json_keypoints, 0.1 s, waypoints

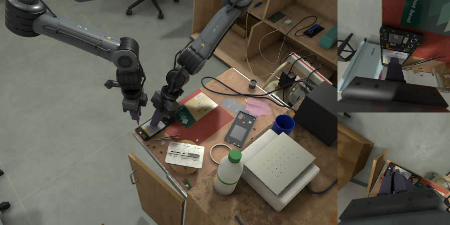R 499 7 843, 0 0 -100, -89 46 0, 11. L 505 71 775, 24 -51 -82, 90 43 0, 0. Camera 1137 -33 1696, -58 15 -80, 26 97 -1
{"right": {"points": [499.0, 6.5, 962.8, 512.8, -0.3, 842.8, 484.9, 14.0, 842.8]}, "left": {"points": [475.5, 132.6, 873.8, 513.6, 75.2, 775.0, 495.5, 66.7, 775.0]}}

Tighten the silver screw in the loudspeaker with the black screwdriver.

{"right": {"points": [499.5, 5.6, 962.4, 509.2, 5.6, 842.4, 489.2, 5.8, 842.4]}, "left": {"points": [474.7, 132.8, 872.9, 511.8, 75.2, 773.8, 493.6, 67.0, 773.8]}}
